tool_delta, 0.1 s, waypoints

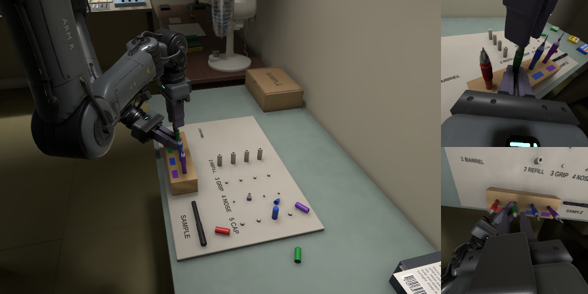R -122 470 753, 0 100 0, 53 0 -85, 25. L -131 550 756, 86 34 -38, -41 0 -91, 11. Base. Camera 1409, 0 60 80, 100 0 0

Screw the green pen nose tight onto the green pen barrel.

R499501522 L500500499500502500489 B500501500
